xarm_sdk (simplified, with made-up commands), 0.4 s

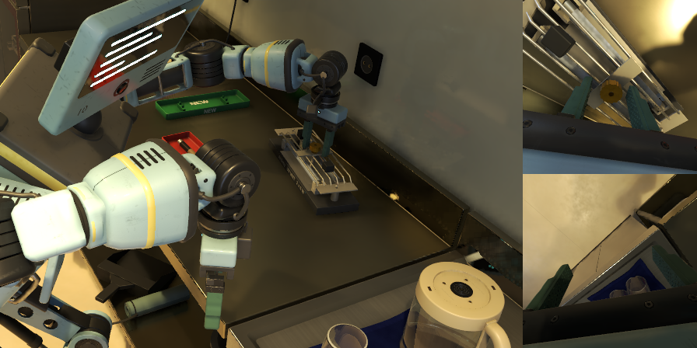R 424 -338 211, 0 0 -100, 0 100 0, 110. L 648 350 86, 0 0 -100, -79 62 0, 48. Base. Camera 415 -1079 881, 6 85 -53, 99 -1 11
right.set_servo_cartesian([424.5, -338.0, 210.6, 180.0, 0.0, 180.0])
right.set_gripper_position(850)
left.set_servo_cartesian([648.3, 350.3, 85.7, -180.0, -0.2, -128.0])
left.set_gripper_position(369)
base.move(0.0, 0.0, 0.0)

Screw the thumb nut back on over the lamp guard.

right.set_servo_cartesian([424.3, -337.8, 210.8, 180.0, 0.0, 180.0])
left.set_servo_cartesian([647.3, 349.8, 107.7, -179.9, -0.2, -128.1])
